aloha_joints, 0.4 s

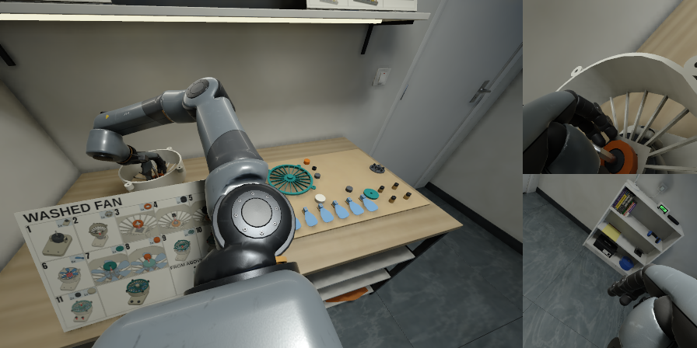R joints -66 101 83 144 84 -67 57, 435 -268 267, 0 0 -100, 100 1 0, 96, tips 17 -13 122, 29 106 123, 6 107 125, -18 107 121. L joints 85 109 118 73 -76 -74 -94, -200 693 110, 2 0 -100, -28 -96 0, 51, tips 16 -12 124, 27 -80 125, 6 -79 125, -13 -41 65. Torso joints 588. Base. Head 76 40. Camera 71 83 553, 19 75 -64, 97 -24 0
[1.482, 1.898, 2.060, 1.278, -1.321, -1.299, -1.647, 0.53, 0.016, -0.012, 0.124, 0.027, -0.080, 0.125, 0.006, -0.079, 0.125, -0.013, -0.041, 0.065, -1.149, 1.771, 1.455, 2.511, 1.459, -1.163, 0.997, 1.00, 0.017, -0.013, 0.122, 0.029, 0.106, 0.123, 0.006, 0.107, 0.125, -0.018, 0.107, 0.121, 0.588, 0.000, 0.000, 0.000, 1.327, 0.691]

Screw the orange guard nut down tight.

[1.413, 1.588, 2.062, 1.547, -1.306, -0.888, -0.934, 0.52, 0.017, -0.013, 0.124, 0.026, -0.081, 0.125, 0.006, -0.079, 0.125, -0.013, -0.041, 0.066, -1.147, 1.769, 1.457, 2.512, 1.464, -1.166, 0.995, 1.00, 0.017, -0.013, 0.122, 0.029, 0.106, 0.124, 0.006, 0.107, 0.125, -0.018, 0.107, 0.121, 0.587, 0.000, 0.000, 0.000, 1.327, 0.691]
